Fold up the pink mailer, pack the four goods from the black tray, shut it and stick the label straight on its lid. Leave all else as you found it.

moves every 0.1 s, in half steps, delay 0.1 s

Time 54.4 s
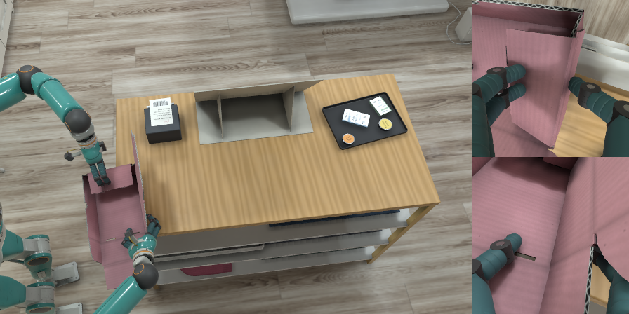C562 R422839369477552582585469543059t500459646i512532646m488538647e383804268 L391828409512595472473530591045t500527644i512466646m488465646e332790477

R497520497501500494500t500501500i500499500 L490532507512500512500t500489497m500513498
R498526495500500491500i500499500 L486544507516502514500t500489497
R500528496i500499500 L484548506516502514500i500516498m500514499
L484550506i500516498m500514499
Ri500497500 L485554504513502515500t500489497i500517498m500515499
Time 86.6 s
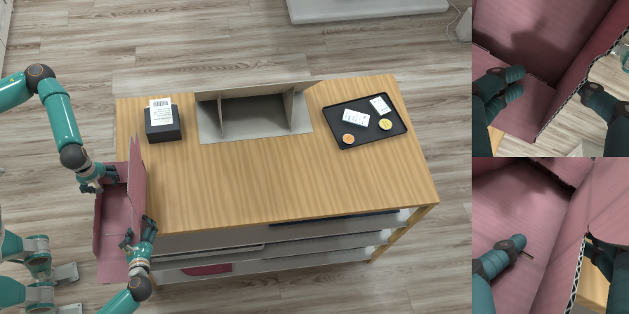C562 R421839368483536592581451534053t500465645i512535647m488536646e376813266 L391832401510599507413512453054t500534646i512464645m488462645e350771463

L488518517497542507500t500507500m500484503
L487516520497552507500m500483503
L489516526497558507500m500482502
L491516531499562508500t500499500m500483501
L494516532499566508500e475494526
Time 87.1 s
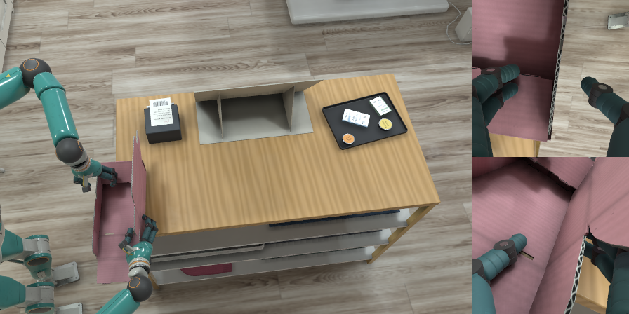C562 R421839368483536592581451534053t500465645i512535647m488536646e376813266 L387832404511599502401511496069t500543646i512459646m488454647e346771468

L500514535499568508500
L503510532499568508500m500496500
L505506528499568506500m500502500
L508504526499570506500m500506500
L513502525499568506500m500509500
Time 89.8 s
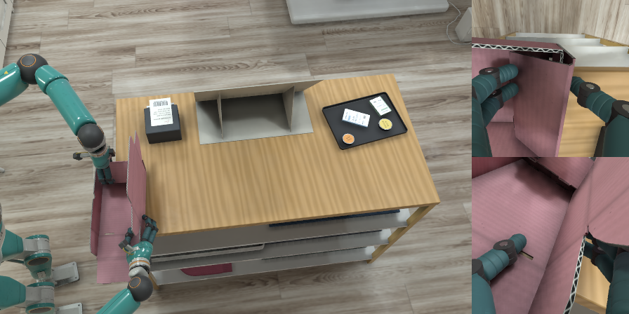C562 R421839369483536592581452534053t500465645i512534647m488536646e376813265 L394832416498600505492495600052t500527645i512458647m488457646e345768470

L502502495508498501500t500497500i500506500m500506500
L502502495506500501500t500496499
L504504495506500501500
L504504495i500503500
L502506495i500502500m500503500
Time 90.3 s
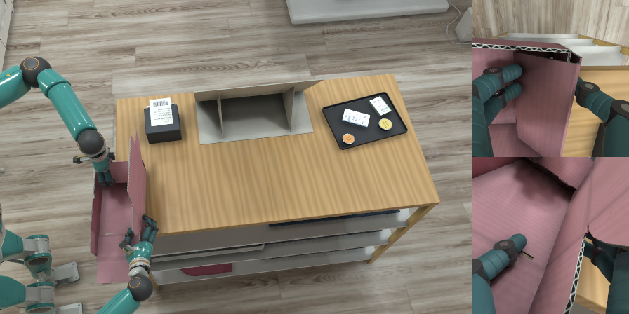C562 R421839369483536592581452534053t500465645i512535647m488536646e376813265 L394832415497599511491488599049t500527645i512462646m488460646e348767466

L502508495m500502500
L502510495
L502512496
L502516496
L502518496
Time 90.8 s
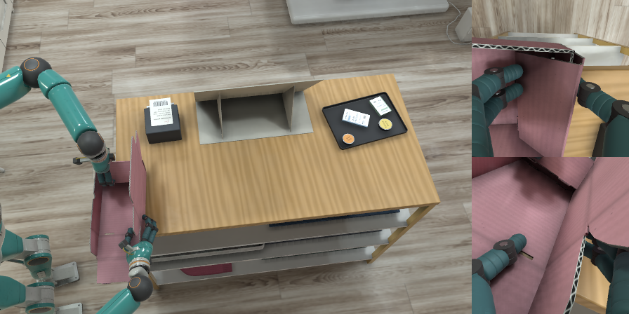C562 R421839369483536592581452534053t500465645i512535647m488536646e376813265 L394833414498599512491488599049t500528645i512463646m488462646e349767466

hold
L501516498
hold
Li500502500m500502501
hold
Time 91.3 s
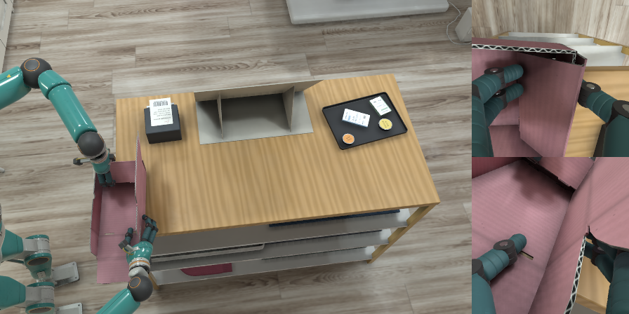C562 R421839368483536592581452534053t500465645i512535647m488536646e376813265 L394833414498599511491489599049t500529645i512463646m488462646e349768466

Lt500491498i500504500m500504500
hold
L501512498497500501500t500489498i500505500m500505501
L502508501489500500500t500488497m500505500
L501504503480500500500t500487497i500506500m500506500
L502500501478500499500t500486496i500508499m500509499
L502498501477500498500t500486497i500509499m500510499
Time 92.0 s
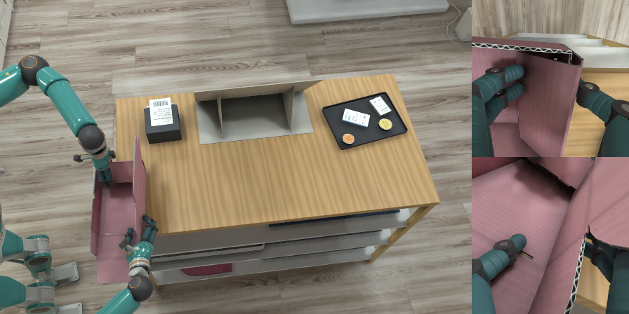C562 R421839369483536592581452534053t500465645i512535647m488536646e376813265 L394833415498600501491498600045t500526645i512464646m488463646e346769469

L501496498475500498500t500485496i500509499m500510499
L501496498477500498500t500484496i500508499m500509499
L502496496478500499500t500482495i500508499m500509499
L503496497479500497500t500481494i500508498m500509498
L504496495481500498500t500481493i500509498m500509498
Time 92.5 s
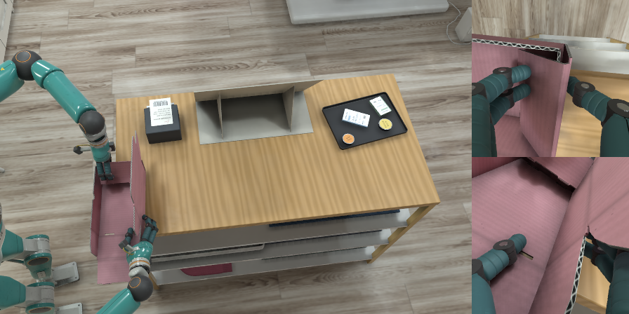C562 R421839368483536592581452534053t500465645i512535647m488536646e376813265 L393832416499598482491518598034t500522645i512472646m488471646e339771476

L504496495486500498500t500481493m500509498
Lt500481493i500508498
R500518500 Lt500480492i500508498m500509498
Li500509498
Lt500479492m500510498
Lt500479491i500510498m500511498
hold
L506500492494500499500t500480492i500509498m500510498
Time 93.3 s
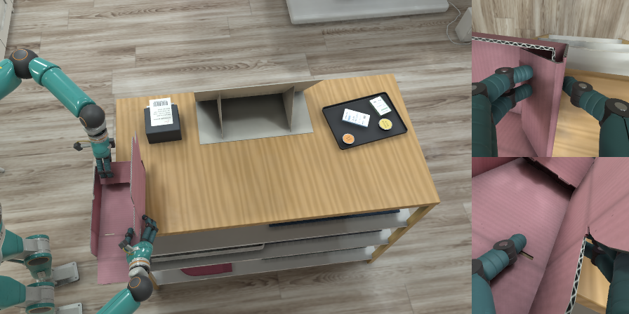C562 R421839368483536592581452534053t500465645i512535647m488536646e376813265 L393831416500597475491525596029t500520645i512474645m488473645e335772478

L505498494486500498500t500481492i500508498m500509498e488502508
L504498495477500496500e478506514
L504498495475500498500t500482493i500506498m500508498
L504500495475500498500t500484494i500506499m500507498
L504496495476500496500i500505499
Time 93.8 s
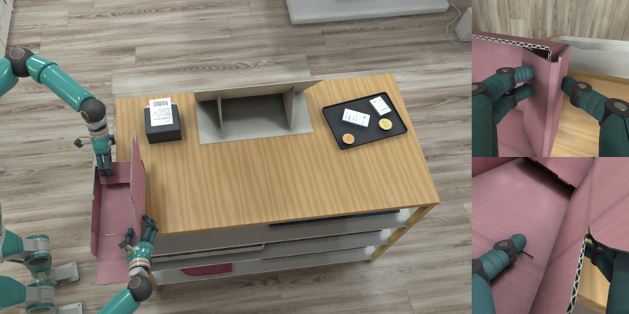C562 R421839368483536592581452534053t500465645i512535647m488536646e376813265 L393831417501593463490537592027t500519644i512475645m488474646e331773481

L505498494480500495500m500506498
Lt500486495i500504499m500505499
L504498491t500487495m500504499
Li500503499
Lt500488495
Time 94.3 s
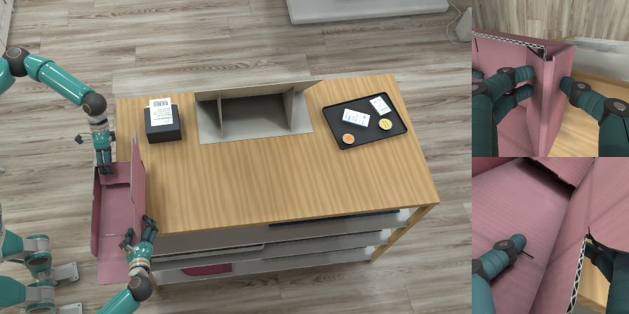C562 R422839368483536592581452534053t500465645i512535647m488536646e376813265 L393831417503588452491548587026t500518644i512475645m488475645e327775483

L506498492t500488496m500503499
R502518501497500501500 L504500495
R502520501498500504500 L505500498m500504499
R502520501498502505500 L504500500
R502520501498502505500 Lt500487496i500507499m500508499
R504520502498500505500 L503500497m500509498
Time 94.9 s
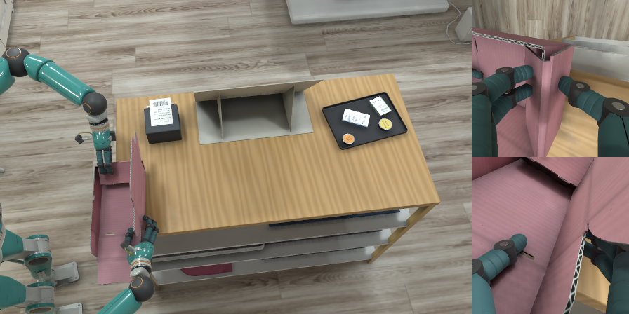C562 R422839368481536591583456534052t500465645i512533647m488536646e376813266 L393831418503588452491548587026t500516644i512474645m488473645e327776483

R502520501498500504500
Rt500496501i500505500m500502500 Lt500489496m500507498
Lt500491497i500505499m500506499
L504496495t500492497i500504499m500505499
Rt500494501 L503496493t500492498i500503499m500504499
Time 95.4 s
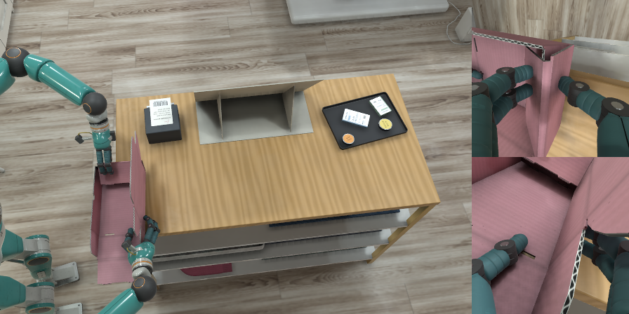C562 R422840368480535591584459535053t500466645i512536647m488537646e377813267 L393831418503588452491548587025t500516645i512474646m488474646e327776483

Rt500493501 L504498491t500493498
Rt500491501 L504498491i500502500m500503499
Rt500490502i500501500 Lt500493498
Rt500489502 Li500501500m500502500
Rt500489502 Li500503500m500503500
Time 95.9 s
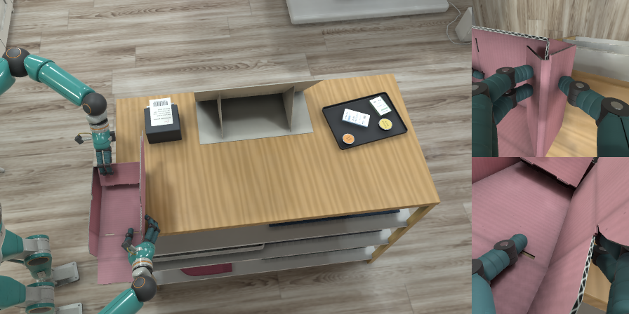C562 R422840368480535591584459535055t500466645i512539647m488538646e377813267 L393831417503588452491548587026t500517645i512474646m488474646e327776483

Rt500488501 Li500502500
Rt500487501 Lt500494498m500503499
Ri500499499 Li500501500m500502500
Rt500486501i500498499 L504500495508502501500t500495499m500501500
Rt500486501 L503504493523502504500
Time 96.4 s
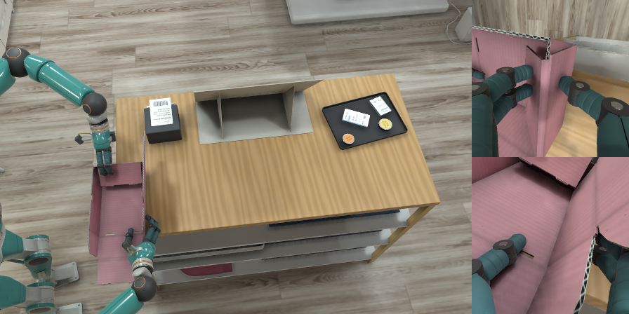C562 R422840368480535591585459534057t500464645i512539647m488538646e377813267 L393831417503588452491548588027t500517646i512474647m488473646e327776483

Rt500485501 L504506491534500502500t500496499
Rt500485501 L503508493540500503500t500497499i500500499m500501500
Rt500484501 L503512493540502505500m500501500
Rt500483501i500497500 L502516495536502503500t500498499i500499500m500501500e546482466
L502520496531500503500t500496499i500502501
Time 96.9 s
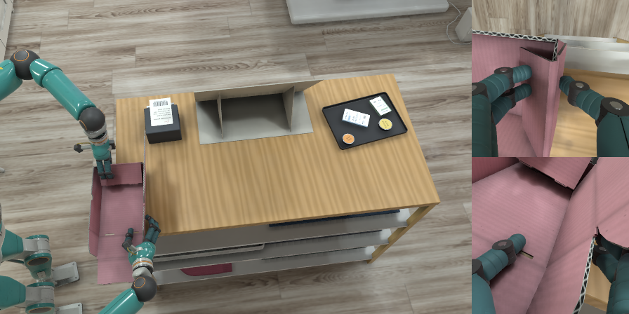C562 R422839368480535591585459534057t500464645i512539646m488538646e377813267 L394832416500598482491518598028t500517646i512473646m488472646e337771477

Rt500482501 L501522498525500502500t500493498i500505500m500505499
L502526501518500504500t500494498
Rt500482500i500497500 L501532503516500503500t500493498i500505500m500505500
Rt500481500 L500534504
R497520501
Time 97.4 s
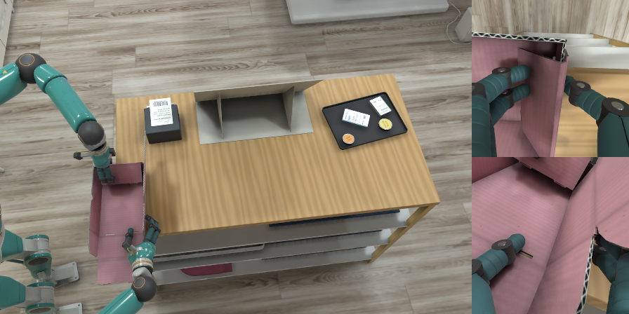C562 R422839368480535592585459534058t500463645i512538647m488538646e377813267 L394833415500600499492501600032t500519646i512470646m488470645e344769471

hold
hold
L499522506t500494498i500505500m500504500
L499514506t500498499i500501500m500501500
L499510506t500501500i500499500m500499500
L499508506t500503500i500498500m500498500
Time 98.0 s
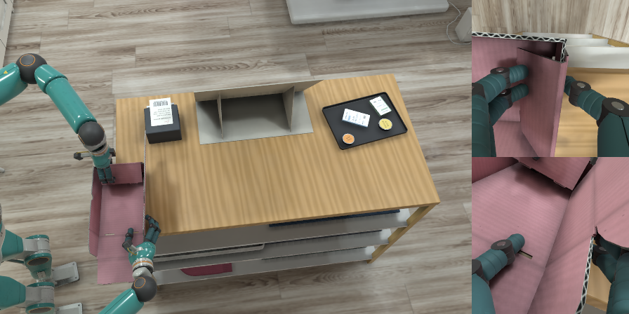C562 R423839368480535592585459534058t500463645i512538647m488538646e377813267 L394833415499600499492501600033t500519646i512469646m488468646e344769471

L499506508505498502500t500504500i500497500m500497500
L499506508504496502500t500506500i500496500m500496500
L497506507504492502500t500519500i500487501m500487501
L497506507504490502500t500520500i500483501m500483501
L498506505504488502500i500483500m500483501
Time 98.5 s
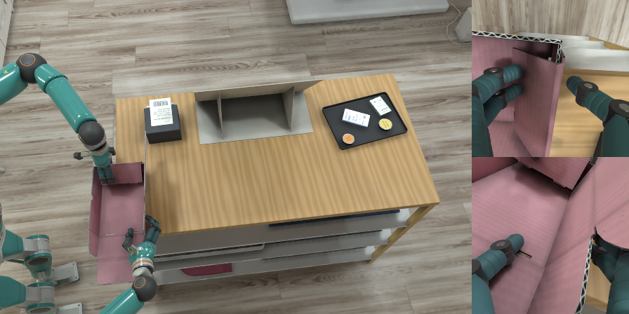C562 R423839368480535592585459534058t500462645i512538647m488538646e377813267 L393833417498600501487499599055t500531646i512459646m488458646e344768471

L496502505502488501500t500507499i500489499m500488500
Rt500483500 L495500502502486501500i500499500m500493500
L495502502502482501500i500506500m500497500
L494502499502478501500i500509500m500501500
L492502499502474501500i500509500m500503500
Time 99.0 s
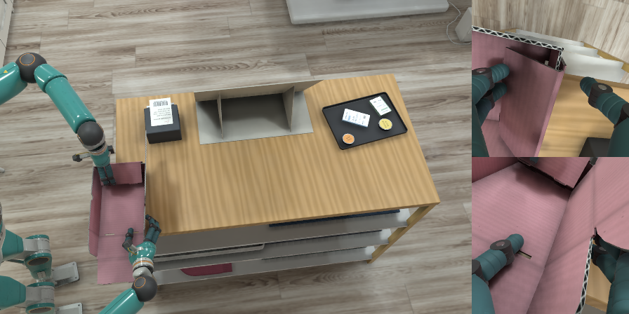C562 R423839368480535592585459534059t500462645i512538647m488538646e377813267 L392834417497600502473497596079t500542645i512449646m488443646e343768471

Rt500484500i500499500 L493500497504470502500i500508500m500505500
L492500494504468502500i500507500m500506500
L493500492504466502500i500506500m500506500e505494494
L493502490503464503500i500505500m500507500e505494494
L493500490503462503500m500507500
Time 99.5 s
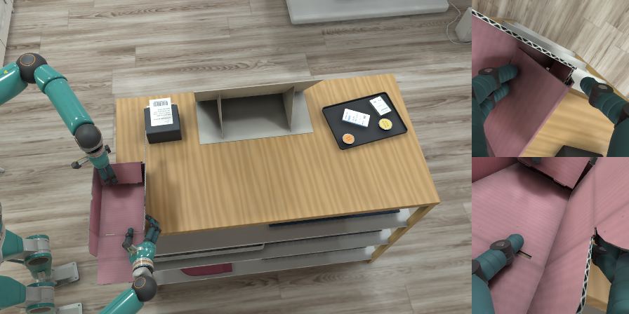C562 R423839369480535592585459534059t500462645i512538647m488538646e377813267 L390833416495600504446494584073t500542645i512458646m488446646e344768471

Rt500485500 L493502490503460503500i500500501m500507501
Rt500485501 L494502489503458503500i500500501m500508501
L496502489503458503500m500508501
L498500490503460503500m500508501
L497502492503464503500i500500499m500509501
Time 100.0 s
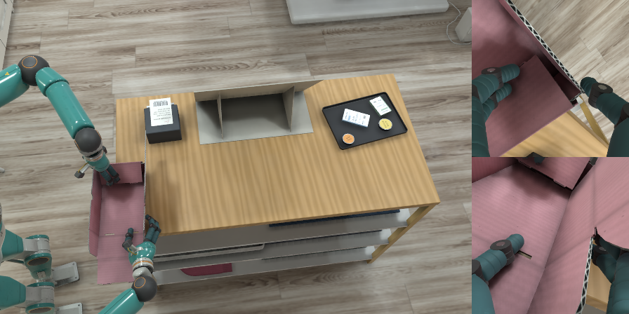C562 R423839368480535592585459534058t500462645i512538647m488538646e377813268 L388833412491600503420491559071t500542645i512459647m488448646e346768469

L499502497503476503500
Rt500485501
Lm500510500
hold
L502504505t500496500i500504500m500508500
L504504502502496501500t500495500i500505500m500513500
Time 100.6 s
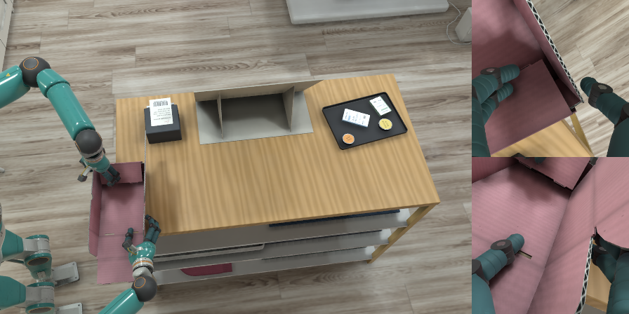C562 R423839369480535592585459534058t500462645i512538647m488538646e377813268 L387833410489599502413489548070t500542645i512459646m488450646e347769468

Rt500486500 L508504497502494501500
R496520500498500495500 L511504496500494500500t500497500i500504500m500513500
R496518500497500492500 L511504496499494502500t500499500i500501500m500502500
R496518498498500490500i500499499 L510506498t500490499i500506500m500506500
R495518498498498490500 L510506498502496501500t500480496i500513498m500512499
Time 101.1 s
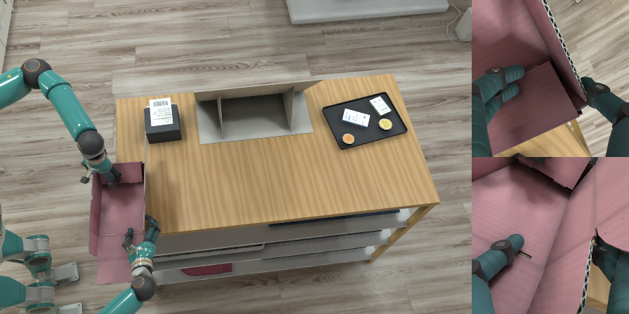C562 R422839369481536592584457534059t500462645i512538647m488538646e377813267 L389833409489599502411489544062t500539645i512464646m488457646e348769466

R494518499498498490500 L507504499502494501500t500474494i500517497m500516499
R496518500500498489500t500486501 L507504499t500478495i500511498m500515499
R496518500500498491500i500496500 L506504501500498500500t500483496i500507499m500514499
R496518500 L506504501500498500500t500489498i500500501m500509499
Ri500494500 Lt500493499i500497501m500506499
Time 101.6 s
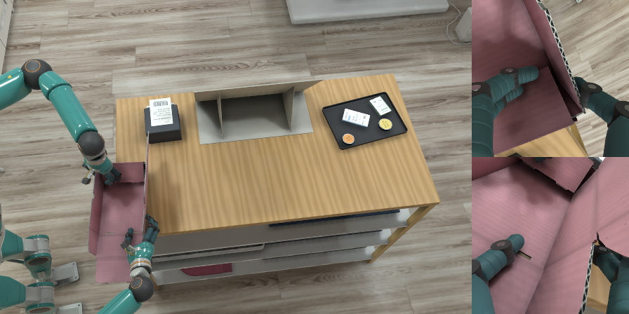C562 R422839368483535592583454533060t500462645i512541646m488538646e376813266 L389833409489599502409489541041t500529644i512480644m488461646e349769466

Lt500496500i500494502m500504500
Ri500493500 Lt500497500i500494501m500502500
Ri500492500 L505502502t500498500i500495501
Lt500498500i500496501m500500501
Ri500493500 Lt500499500
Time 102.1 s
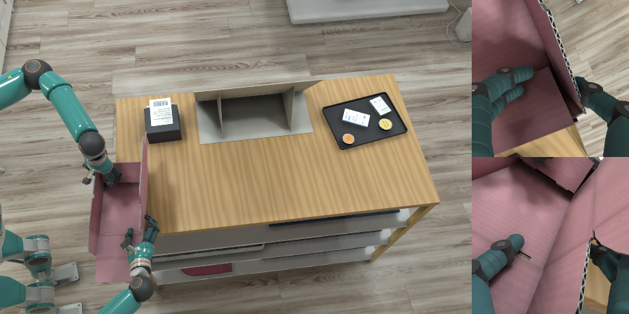C562 R422839368483535592582454533059t500462645i512539646m488538646e376813266 L389833409489599502409489541046t500531645i512473646m488462646e349769466

Li500498500
R496522500i500494500 Lt500499500i500498500m500499500
R496528500 Lt500499500
R496530500 L501504503499500497500
R496532500t500486501i500494500 L501500503495502491500t500499500
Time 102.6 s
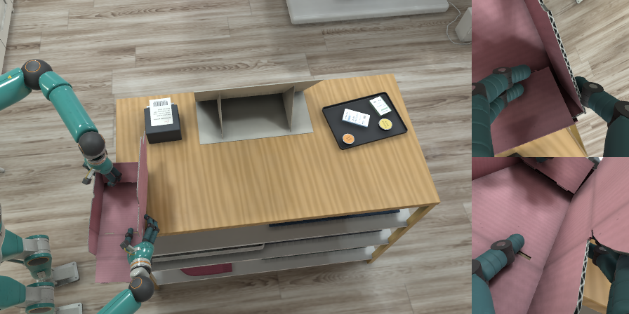C562 R422839368483535592582453533058t500463645i512538647m488538646e376814266 L390833409489599502409489541048t500532645i512471646m488462646e349769465

L499498502493504486500
L499496502490506483500t500499500
L499494502489506480500
R497530501t500485501 L499494502489506480500t500504500i500495500
L499496502492506483500t500499500i500500501e473492525
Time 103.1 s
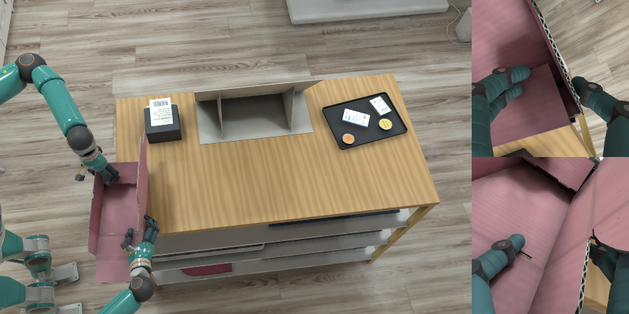C562 R422839368482535592582454533058t500463645i512539647m488538646e376814266 L389832409505600494411507545049t500531646i512470646m488461646e343769472

L504498502494504489500t500504500i500496500
Rt500484501 L507500503i500497500m500505500
Ri500493499 L508502501498500499500t500504500m500506500
L508502501m500506500
L507502503m500506500
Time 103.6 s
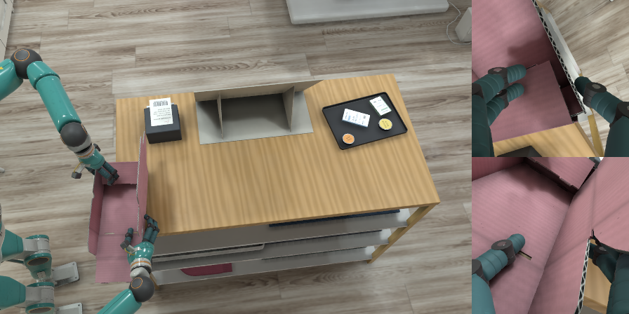C562 R422839368482535592582454533058t500463645i512538647m488538646e376814266 L390831409512599490413515546054t500536646i512466647m488463646e339768475

L505502502
hold
L504502502
hold
Rt500483501 Lt500499500
R497530501496500494500 L504502502t500498500m500502500
R496530500497500492500 L506502501
R496530500496500489500 L509500500
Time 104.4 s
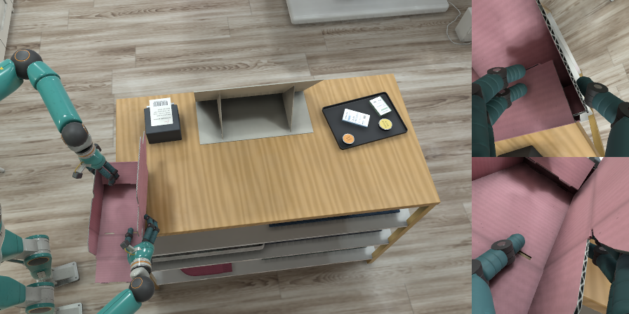C562 R422839368483535592582453533058t500463645i512538647m488538646e376814266 L390831409512599490413515546055t500537646i512465647m488466647e339768475

R496528500497500488500 L510500498m500501500
Ri500494499 L510500498t500497499
L510500498t500496499m500499500
L510500498t500495499
Ri500495499 L508502497m500498500
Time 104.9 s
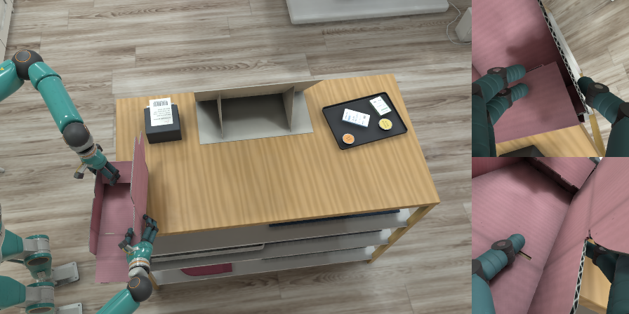C562 R422839368484536592580450533057t500463645i512537647m488538646e375814265 L392831408512599490413515546055t500538646i512465647m488467647e340768474

Lt500495499
Ri500496499 Lt500494499m500498500
hold
hold
Lm500499500
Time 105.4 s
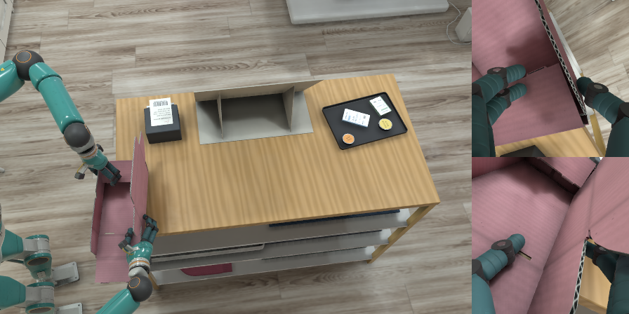C562 R422839368484536592580450533057t500463645i512537646m488538646e375813265 L392831408512599490413515546055t500537645i512465647m488465647e341768474

Rt500482500 Lt500495500
Ri500497499 L504502500503498503500
R498530499497500497500 L507504499506496511500t500495500
Rt500482501i500497500 L509508500510494517500t500495500
R498530499497500497500 L509510500513492521500
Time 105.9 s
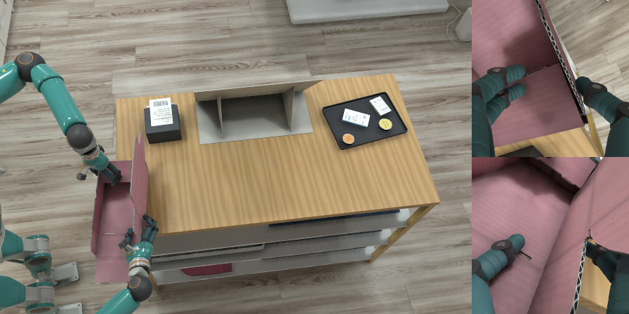C562 R422839368484536592580451533057t500463645i512537646m488538646e375813266 L392831408507600494411509545054t500536646i512465647m488465646e342768472

L508510501513492521500
Ri500497500 L508510501511490520500
L507510503510490517500m500500501
L507508503509490515500
L505508502506490511500
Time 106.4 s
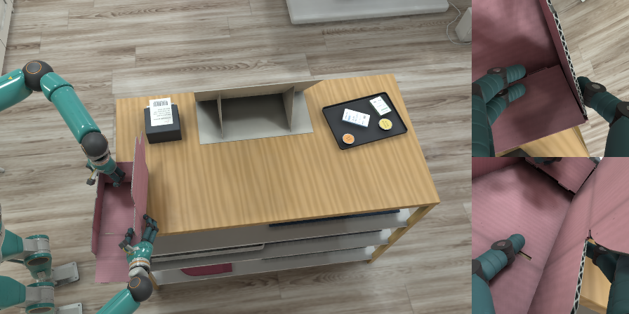C562 R422839368484536592581451533057t500463645i512538646m488538646e375813266 L393833409490599504408489537053t500535646i512465647m488464647e350769464

Rt500481501i500497500 L505506502t500497499m500501500
hold
hold
Ri500498500 L503508503505492498500m500502500
L502514505511484496500
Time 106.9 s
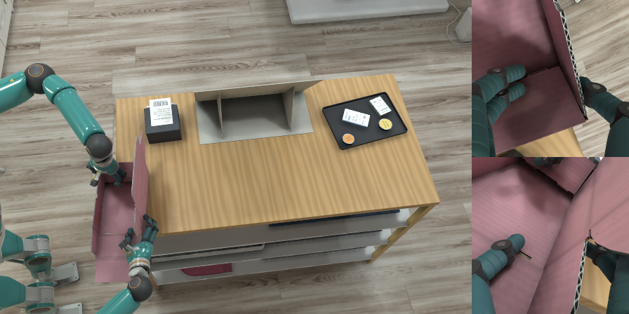C562 R422839368484536592581451533057t500463645i512538647m488538646e375814266 L393833409486599505407485533053t500535645i512465647m488464647e352769462

L504516506513480495500t500498500
L504516506513478495500
L503514508513478495500t500499500m500502499
L503512508513478495500
L504508506510480498500
